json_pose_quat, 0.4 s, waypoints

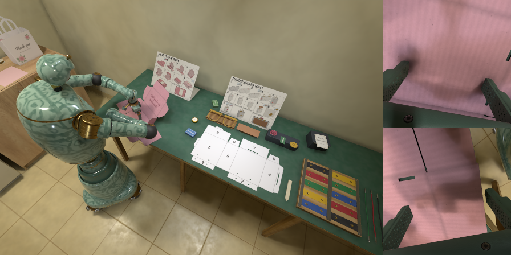R 307 -100 18, 31 -7 -95, -92 23 -31, 106. L 442 -27 15, 0 0 -100, 23 97 0, 106. Base. Camera -58 -972 1109, 49 38 -78, 65 -76 3
{"right": {"position": [0.307, -0.100, 0.018], "rotation": [0.101, -0.610, 0.777, -0.122], "gripper": 0.106}, "left": {"position": [0.442, -0.027, 0.015], "rotation": [0.001, -0.115, -0.993, 0.000], "gripper": 0.106}, "base": [0.000, 0.000, 0.000]}

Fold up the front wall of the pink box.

{"right": {"position": [0.319, -0.104, 0.030], "rotation": [0.121, -0.610, 0.769, -0.151]}, "left": {"position": [0.442, -0.026, 0.002], "rotation": [0.004, -0.115, -0.993, 0.007]}}
